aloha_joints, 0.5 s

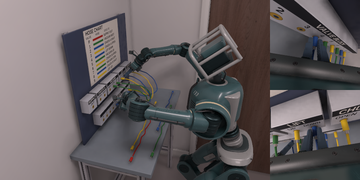R joints 124 45 -110 95 -96 61 -126, 606 -216 1052, 68 8 -73, 2 -100 -9, 13. L joints 103 18 -112 92 -131 36 -62, 606 -45 910, 68 -45 -58, 0 -79 61, 13. Torso joints 282. Base. Camera 69 1068 1618, 32 -84 -44, -94 -33 -5
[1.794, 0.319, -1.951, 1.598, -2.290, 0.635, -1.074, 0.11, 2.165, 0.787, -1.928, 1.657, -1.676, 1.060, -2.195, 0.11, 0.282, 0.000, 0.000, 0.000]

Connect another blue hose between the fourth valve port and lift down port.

[1.795, 0.318, -1.950, 1.597, -2.291, 0.637, -1.073, 0.21, 2.167, 0.789, -1.927, 1.661, -1.680, 1.061, -2.190, 0.25, 0.282, 0.000, 0.000, 0.000]
